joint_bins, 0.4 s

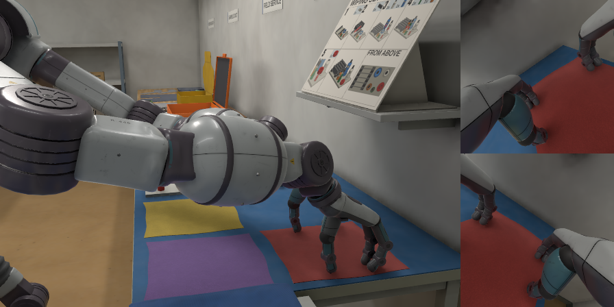R joints 87 51 -77 76 56 -44 33, 879 -381 21, 1 1 -100, 100 4 1, 60, tips 21 17 153, 30 98 155, 6 98 154. L joints 79 -1 -61 62 15 -73 57, 872 -183 20, 1 0 -100, -100 -3 -1, 60, tips 21 -18 153, 30 -98 154, 6 -98 154. Torso joints 468. Base. Camera 512 -1118 455, 16 96 -25, 99 -17 -2

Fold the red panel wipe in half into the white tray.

127 128 128 128 127 129 128 116 128 132 128 128 125 128 128 125 128 128 128 128 127 128 129 128 119 128 125 128 128 131 128 128 130 128 128 128 128 128
